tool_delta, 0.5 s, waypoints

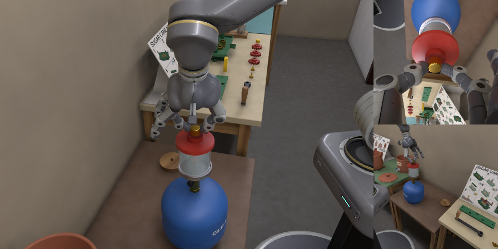R 16 444 605, 2 96 29, -99 -1 10, 19, tips 0 -24 176, 30 96 176, 0 18 178, -30 96 176. Base. Camera 865, 0 59 81, 100 1 0

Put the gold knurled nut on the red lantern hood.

R498499502523521616485t500510497i500499500m500485494r500499500 B500500500
